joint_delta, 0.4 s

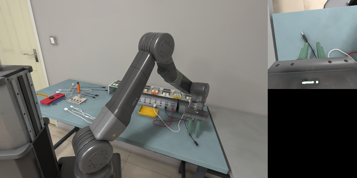R joints -28 44 76 -13 80 149, 546 125 50, -18 -35 -92, -89 45 0, 24. Torso joints 339. Base. Camera 144 -355 505, 15 91 -40, 99 -14 5

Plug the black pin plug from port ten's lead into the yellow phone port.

R506487551444426368500 B500500500
